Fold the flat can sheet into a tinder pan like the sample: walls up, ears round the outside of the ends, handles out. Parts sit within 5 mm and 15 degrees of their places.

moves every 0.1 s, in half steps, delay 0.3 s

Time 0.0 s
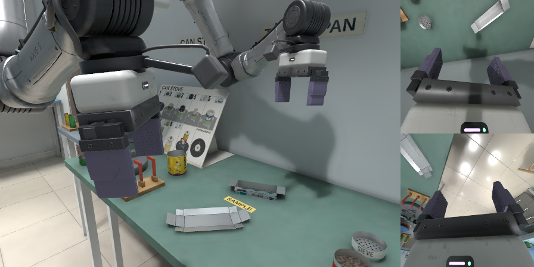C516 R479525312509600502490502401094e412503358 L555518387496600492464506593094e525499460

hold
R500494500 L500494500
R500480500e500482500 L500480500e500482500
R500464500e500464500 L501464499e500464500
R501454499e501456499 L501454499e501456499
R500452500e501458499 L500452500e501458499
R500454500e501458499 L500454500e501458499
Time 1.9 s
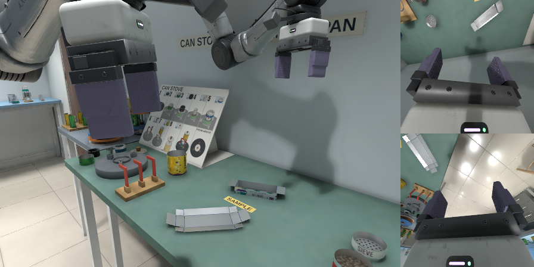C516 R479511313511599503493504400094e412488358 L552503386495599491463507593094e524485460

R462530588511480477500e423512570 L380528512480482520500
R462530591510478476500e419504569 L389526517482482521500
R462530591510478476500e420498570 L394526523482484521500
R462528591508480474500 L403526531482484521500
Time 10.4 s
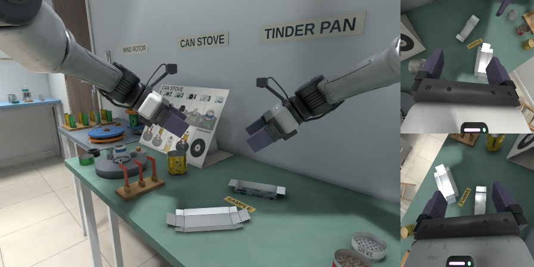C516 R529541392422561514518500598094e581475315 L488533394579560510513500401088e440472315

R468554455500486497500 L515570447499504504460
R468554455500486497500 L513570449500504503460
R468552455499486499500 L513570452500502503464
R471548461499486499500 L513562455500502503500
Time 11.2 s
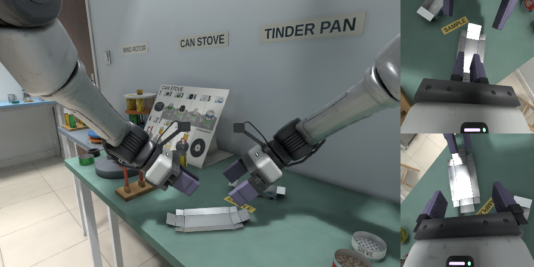C516 R515565372423563497497500600094e575479319 L494563371577563507509500400016e445473315

R499502499
L500500500
hold
hold
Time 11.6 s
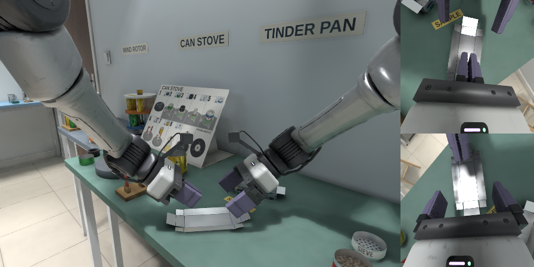C516 R512569368423564494493500600094e573480321 L496569367577564507508500400004e447474317

R497512500 L506512500
R493524499 L511524500
R492530500 L517530503
R493532499 L517532503
R493530499 L516530501500502500500
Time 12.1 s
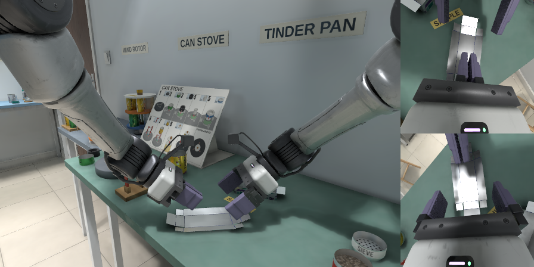C516 R512571368423564494493500600094e572480321 L496571367577564506508500400004e447475317

R494524500 L511524500
R496514499 L506514500
R499508499 L504508499
R500504500
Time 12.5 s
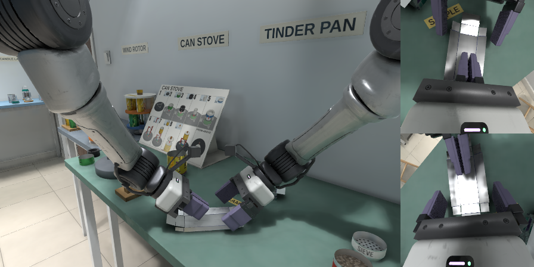C516 R510578368423564494493500600094e569483326 L500578367577564506507500400004e450478323

hold
R500500500
hold
R499500499500500500460
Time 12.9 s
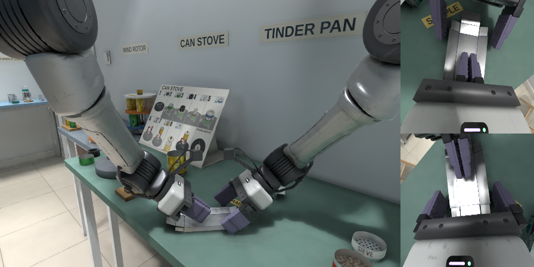C516 R510579368423564494493500600094e568484327 L501579367577564506507500400004e451479325

R500500500500500500460
R500500500500500500460
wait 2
R500500500500500500460
R500500500500500500490
R499502499500500500490
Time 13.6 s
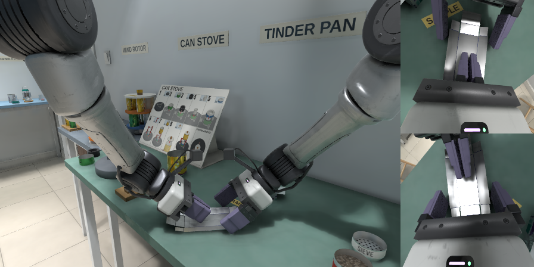C516 R510579368424564494493500600085e568484327 L501579367577564506507500400004e451479325

R500500497500500500490
R500502497500500500490
R499502501500500500490
R500500503500500500485
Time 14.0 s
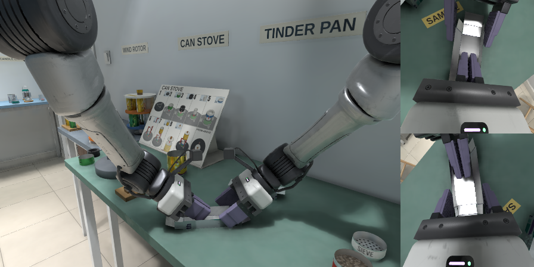C516 R510579368423564495493500600056e568484327 L501579367577564506507500400004e451479325

hold
hold
hold
R500498500500500500496
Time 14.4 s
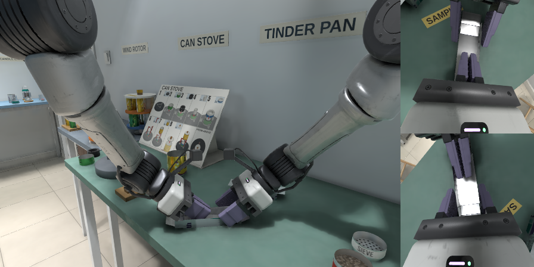C516 R510579368423564495493500600044e568484327 L501579367577564506507500400004e451480325

R500498500500500500505
R500496500
L500502500
hold
hold
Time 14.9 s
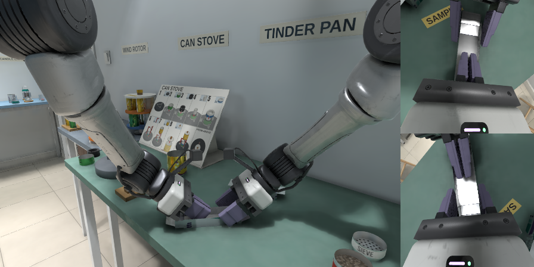C516 R510579368424564495493500600044e568484327 L501579367577564506507500400004e451479325

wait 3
Le486502503
Le472504506
L493500499499500504500e466500503
L472490498497500517500
R500500500 L449482495498500528500
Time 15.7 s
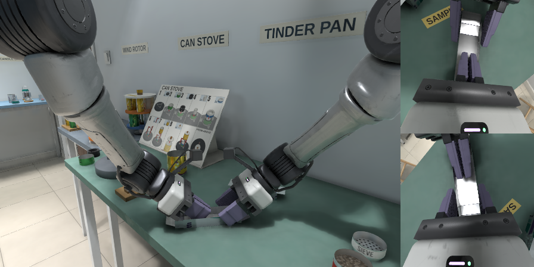C516 R510579368424564495493500600044e569484327 L501579367577564506507500400004e450480325

R500502497 L439486494499500533500
R500504500 L438494495499498533500
L439502497498498534500
L439506497498500534500
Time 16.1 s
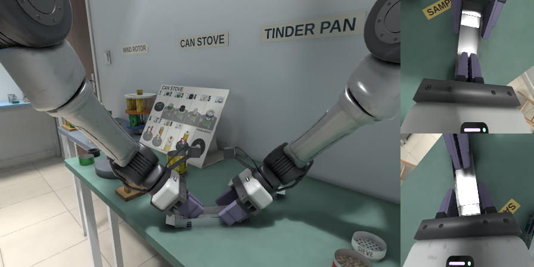C516 R510578368423564495493500600043e569484327 L496578367571570505507500400004e443477321

L438508495498500534500
L442510497498500534500
L462516496498500534500
L484522499498500534500
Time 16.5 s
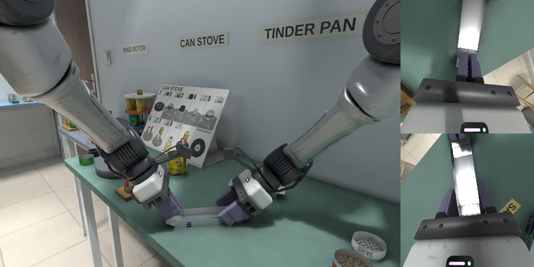C516 R510579368423564495493500600044e568484328 L481577365548588504508500400004e444472315

L500520500498500531500
L506514500498500525500e552502509
L506508500499500518500e523502505
L504502501e504502501
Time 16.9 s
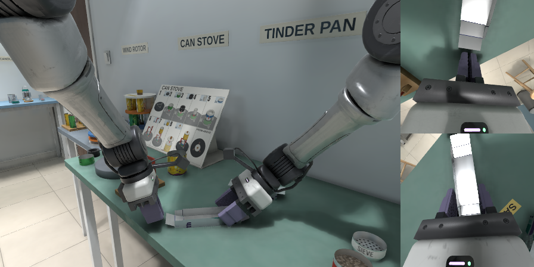C516 R510579368423564495493500600043e568484327 L472580365528596502508500400004e453471313

L507498501500500497500
L507494498500500489500
R499500499 L508490500501500482500
L510488501501500479500
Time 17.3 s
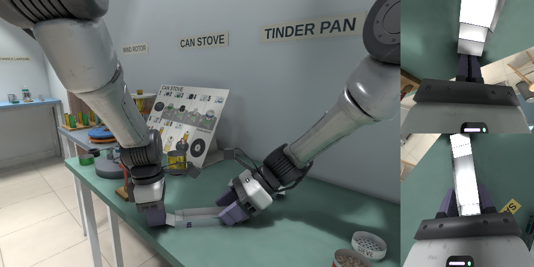C516 R510579368423564495493500600043e568484327 L473582365511599501508500400004e460472315

L513486501501500482500
L516484501501500484500
L520484500
L518486501
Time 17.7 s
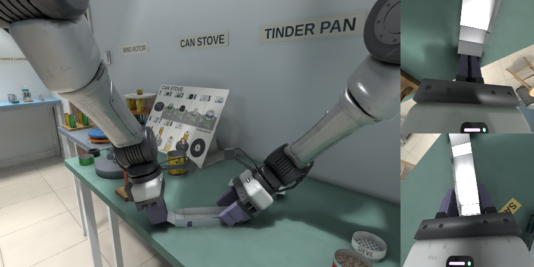C516 R510579368423564495493500600044e569484327 L475580365522597502508500400004e454472314

L523488502
L521496504
L518510501
L517522500
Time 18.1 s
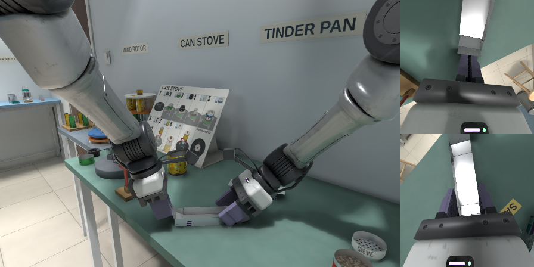C516 R510579368424564494493500600043e569484327 L478577365529596502508500400004e452470312

L514518503
L510510501
L497506500
L486506497
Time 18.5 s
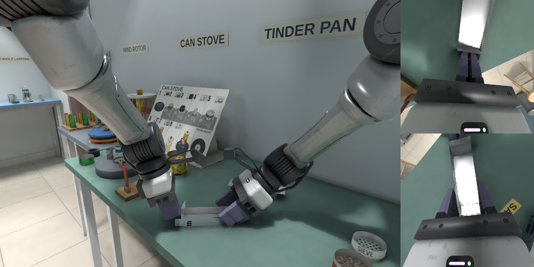C516 R510579368424564495493500600044e569484327 L482578365529596502508500400004e455471314

L472508498
L469506498500500500500
L480502500
L493500499
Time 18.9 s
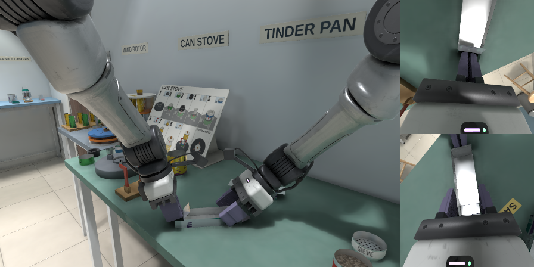C516 R510579368424564495493500600044e568484327 L483579366530596502508500400004e455472314

hold
hold
L499500501500500500540
L500500500500500500540
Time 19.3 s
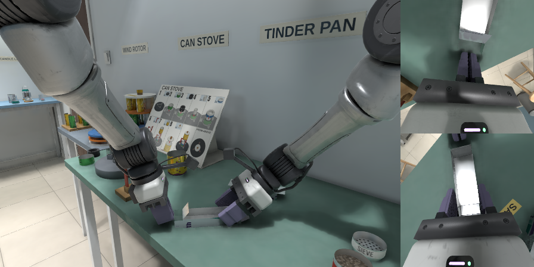C516 R510579368423564495493500600044e568484327 L478580365529596502508500400004e452472315

L500500500500500500540
L500500500500500500540
L500500500500500500536
hold
hold
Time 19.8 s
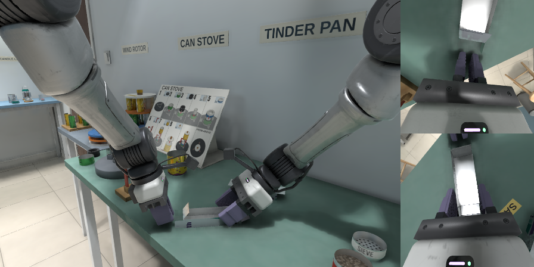C516 R510579368423564495493500600044e568484327 L478580365529596502508500400016e452472315

hold
hold
L503502500
L509504503
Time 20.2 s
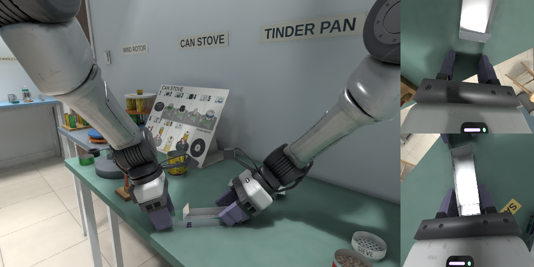C516 R510579368423564495493500600044e568484327 L478580365529596502508500400051e452472315

L511504503
L511502503501500501500
L507500501
hold
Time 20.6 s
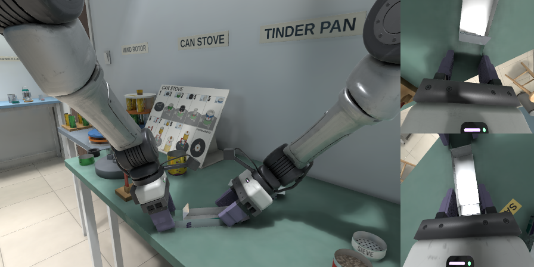C516 R510579368423564495493500600044e568484327 L479581365529596502508500400052e452473315

hold
L500500500500500500470
hold
hold
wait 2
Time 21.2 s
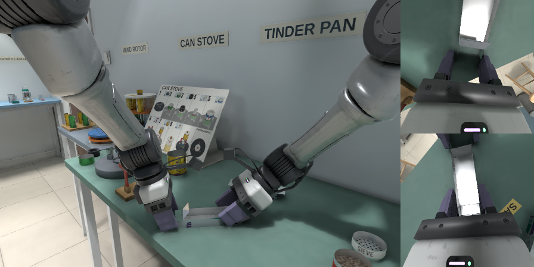C516 R510579368423564495493500600044e568484327 L480581366529596503508500400052e454473315

hold
hold
L500500500500500500497
hold
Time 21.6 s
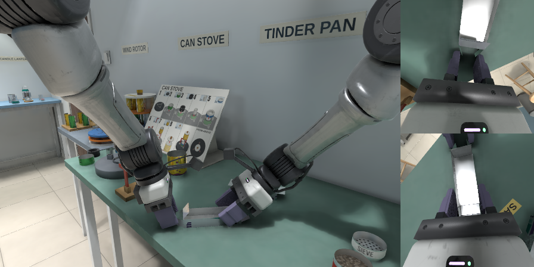C516 R510579368423564495493500600044e568484327 L480581366529596503508500400026e454473315

hold
hold
L503500500e493500502
L508500500
L511500500500500500503
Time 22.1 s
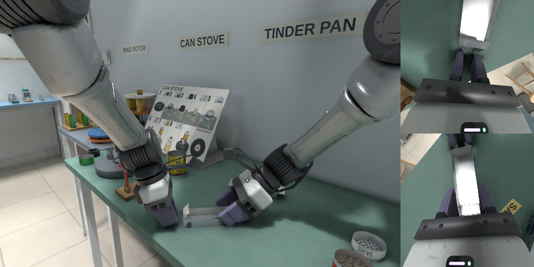C516 R510579368424564495493500600044e568484327 L480581366529596503508500400019e454473315

L513500501
L511500500
L508500500
hold
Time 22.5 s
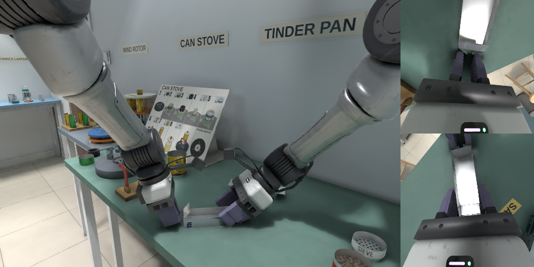C516 R510579368424564495493500600044e568484327 L482581366529596503508500400019e454473315

hold
L497500500
L492500500
L487484496500500492500
L490458487501500479500
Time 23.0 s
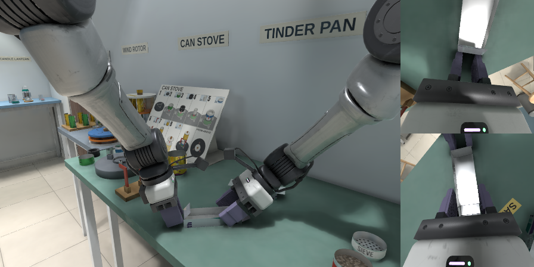C516 R510579368424564495493500600044e569484327 L483581366529596503508500400022e455473316

L511446480502500469500
L545450477502502463500
L572466481502502472500
L582486485501500484500
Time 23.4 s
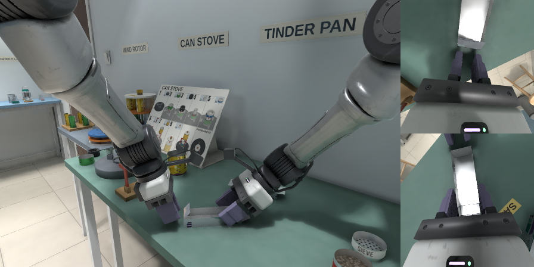C516 R510579368423564495493500600044e568484327 L482578365533594503508500400022e449471313

L566508489
L535530498
L510530501
L496516501
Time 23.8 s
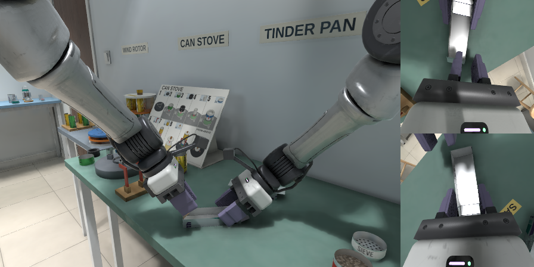C516 R510579368423564495493500600044e568484327 L492569361552585504508500400022e446469310

L490502499500500492500
L489492497501500482500
L484488499501500476500
L484488499502500475500
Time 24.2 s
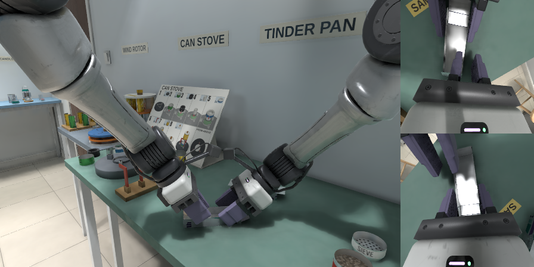C516 R510579368424564495493500600044e568484327 L499574360554584504508500400022e449471314

L484488499502500475500
L482490499501500473500
L479494499501500482500e461504518
L479498499501500493500
